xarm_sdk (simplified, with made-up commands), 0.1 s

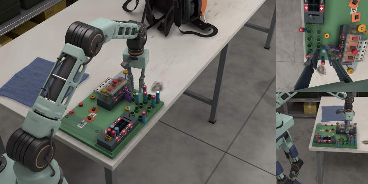R 566 276 996, -1 -1 -100, -66 75 -1, 28. Base. Camera -101 -791 2066, 40 64 -66, 84 -54 0
arm.set_servo_cartesian([565.7, 276.0, 995.6, -179.6, -0.7, -138.9])
arm.set_gripper_position(170)
base.move(0.0, 0.0, 0.0)

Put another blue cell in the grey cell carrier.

arm.set_servo_cartesian([608.7, 300.8, 984.6, -179.3, -0.1, -146.0])
base.move(-0.2, 0.0, 0.0)
